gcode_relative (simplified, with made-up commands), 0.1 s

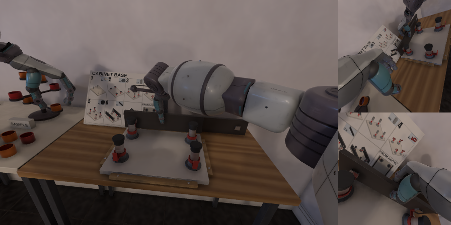R 878 141 100, 6 -9 -99, 96 27 3, 9, tips 22 39 153, 35 69 154, 10 70 154. L 608 456 215, 0 0 -100, -93 37 0, 52, tips 21 -22 153, 34 -94 155, 9 -94 155. Camera 282 -114 436, 85 32 -43, 38 -93 5

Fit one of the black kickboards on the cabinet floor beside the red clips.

T1 G91 G1 X0.5 Y0.0 Z-4.4 A0.0 B0.0 C0.0 S0.0
